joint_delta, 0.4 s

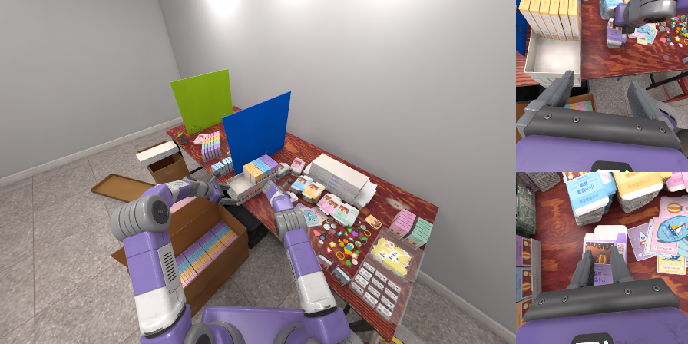R joints -18 83 -25 46 138 -45 90, 701 -152 63, 42 -47 -78, -74 -67 0, 30. L joints 8 41 -7 87 48 45 69, 591 154 205, 36 -65 -67, -87 -49 0, 94. Torso joints 202. Camera 52 2 895, 72 2 -70, 3 -100 0

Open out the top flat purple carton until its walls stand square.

R503511500494498503506500 L500501500499500500500500
